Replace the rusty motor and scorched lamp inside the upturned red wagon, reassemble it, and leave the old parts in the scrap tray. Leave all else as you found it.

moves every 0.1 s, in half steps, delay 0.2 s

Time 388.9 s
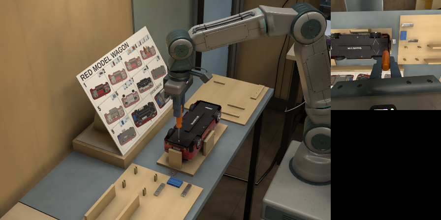C535 R508697526500600500448500414017e595628537

R501504502500624500500
R503504500500624500500
R502504499500624500500
R503502500497624500500
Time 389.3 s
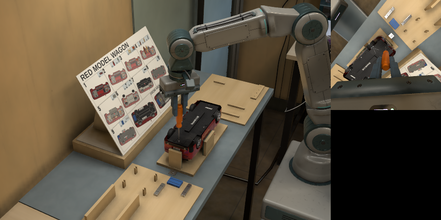C535 R508697526500600500401500484017e596628535

R502502499497624500500
R502502499497624500500
R502502499498622501500
R502502499498622501500
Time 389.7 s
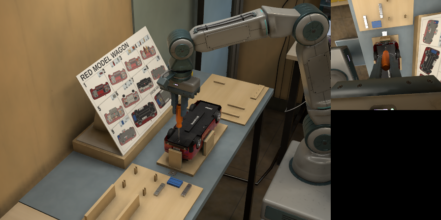C535 R508697526500600500427500568017e596628534

R499502498497624500500
R499502498497624500500
R499502498497622500500
R499502498498622501500
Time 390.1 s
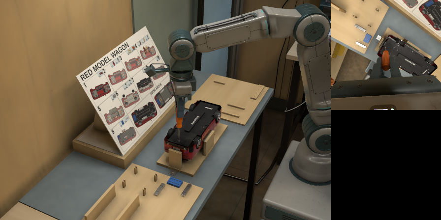C535 R508697526500600500508500600017e596628532

R499502498498622501500
R499502498498622501500
R499502498498622501500
R497502500497624500500
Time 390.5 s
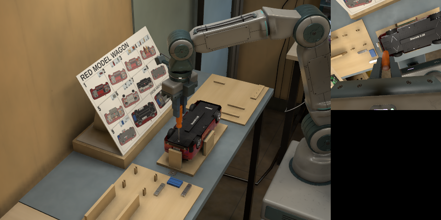C535 R508698525500600501575500566017e596628531

R498502501497624500500
R498502501498622501500
R500502500498622501500
R500502500498624501500
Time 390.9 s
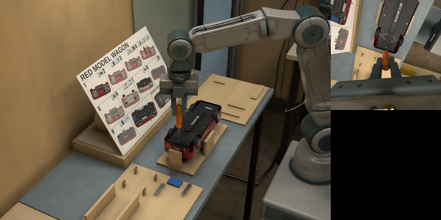C535 R508698526500600500598500482017e595628530

R498502501498616501500
R500496500500572500500
R500490500500518500500
R500490500500454500500
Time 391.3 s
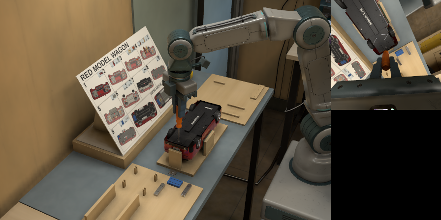C535 R508698526500600500549500413017e596628529

R500494500500406500500
R500498500502382499500
R502500499503378500500
R502500499500378500500
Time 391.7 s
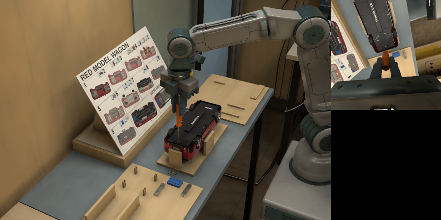C535 R508696526500600500588500452017e596628530

R502500499500378500500
R501500502502378499500
R503500500502378499500
R501500502502378499500
